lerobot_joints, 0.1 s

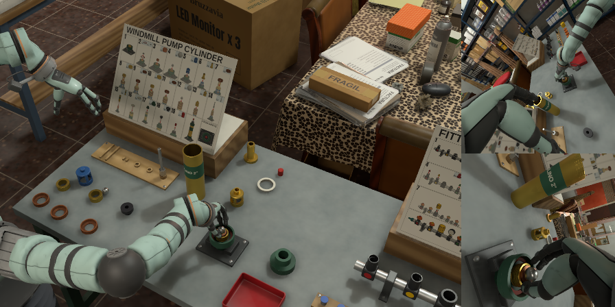R joints 45 115 -51 111 86 -34 20, 492 -508 80, 10 -33 -94, 96 28 0, 31, tips 13 18 105, 20 61 106, 5 61 106. L joints 137 30 -61 77 133 -94 55, 412 -151 402, 0 0 -100, -50 87 0, 81, tips 13 10 103, 18 -89 104, 3 -90 105. Torso joints 166. Base. Camera -252 -999 1214, 62 38 -69, 51 -86 -1
{"right_j1.pos": 45.0, "right_j2.pos": 114.6, "right_j3.pos": -51.5, "right_j4.pos": 110.7, "right_j5.pos": 85.9, "right_j6.pos": -33.7, "right_j7.pos": 19.6, "right_grip.pos": 38, "right_thumb_x.pos": 12.8, "right_thumb_y.pos": 17.8, "right_thumb_z.pos": 104.7, "right_index_x.pos": 20.3, "right_index_y.pos": 60.9, "right_index_z.pos": 106.1, "right_middle_x.pos": 5.4, "right_middle_y.pos": 61.0, "right_middle_z.pos": 105.7, "left_j1.pos": 136.6, "left_j2.pos": 29.6, "left_j3.pos": -60.7, "left_j4.pos": 76.7, "left_j5.pos": 133.3, "left_j6.pos": -93.9, "left_j7.pos": 55.1, "left_grip.pos": 100, "left_thumb_x.pos": 12.7, "left_thumb_y.pos": 10.3, "left_thumb_z.pos": 103.3, "left_index_x.pos": 17.8, "left_index_y.pos": -89.0, "left_index_z.pos": 104.3, "left_middle_x.pos": 3.5, "left_middle_y.pos": -89.5, "left_middle_z.pos": 105.3, "t1.pos": 165.9, "forward.pos": 0.0, "left.pos": 0.0, "turn_left.pos": 0.0}

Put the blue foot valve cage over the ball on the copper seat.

{"right_j1.pos": 45.3, "right_j2.pos": 114.8, "right_j3.pos": -51.2, "right_j4.pos": 110.6, "right_j5.pos": 86.9, "right_j6.pos": -34.1, "right_j7.pos": 19.0, "right_grip.pos": 39, "right_thumb_x.pos": 12.6, "right_thumb_y.pos": 17.6, "right_thumb_z.pos": 104.7, "right_index_x.pos": 20.3, "right_index_y.pos": 61.0, "right_index_z.pos": 106.0, "right_middle_x.pos": 5.4, "right_middle_y.pos": 61.1, "right_middle_z.pos": 105.7, "left_j1.pos": 136.6, "left_j2.pos": 29.6, "left_j3.pos": -60.7, "left_j4.pos": 76.7, "left_j5.pos": 133.3, "left_j6.pos": -93.9, "left_j7.pos": 55.1, "left_grip.pos": 100, "left_thumb_x.pos": 12.7, "left_thumb_y.pos": 10.3, "left_thumb_z.pos": 103.3, "left_index_x.pos": 17.8, "left_index_y.pos": -89.0, "left_index_z.pos": 104.3, "left_middle_x.pos": 3.5, "left_middle_y.pos": -89.5, "left_middle_z.pos": 105.3, "t1.pos": 165.9, "forward.pos": 0.0, "left.pos": 0.0, "turn_left.pos": 0.0}
